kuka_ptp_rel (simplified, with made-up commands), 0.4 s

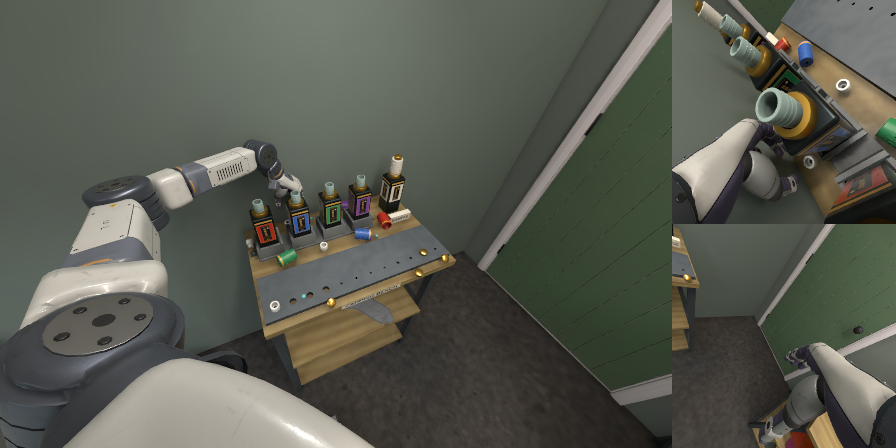R joints -1 142 -33 122 -31 7 162, 428 -456 269, 0 0 -100, 100 0 0, 96, tips 15 -12 123, 21 106 124, 4 106 125, -13 107 122, -28 104 102. L joints 62 68 -67 71 86 -60 -37, 576 530 112, -11 29 -95, -81 53 25, 34, tips 15 -22 124, 24 -71 125, 6 -72 125, -10 -40 66, -21 -39 60. Torso joints 727. Base. Head 32 44. Camera 120 43 642, 61 38 -69, 53 -85 0

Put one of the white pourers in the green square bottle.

L: PTP_REL {A1 -3.16, A2 -1.78, A3 -0.28, A4 -2.56, A5 0.07, A6 3.72, A7 -1.34}
L: GRIP(34.4)
